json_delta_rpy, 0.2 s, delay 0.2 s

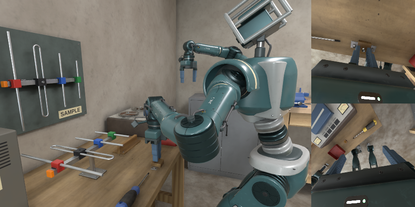R 457 -85 305, 0 0 -100, 0 -100 0, 110. L 238 389 35, -1 0 -100, 44 -90 0, 20. Base. Camera -249 823 366, 74 -65 -18, -67 -75 -2

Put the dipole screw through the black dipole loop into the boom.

{"left": {"position": {"x": -0.1, "y": -0.3, "z": -0.1}, "rotation": {"roll": 0.1, "pitch": 0.0, "yaw": 0.0}, "grip": 0.02}}
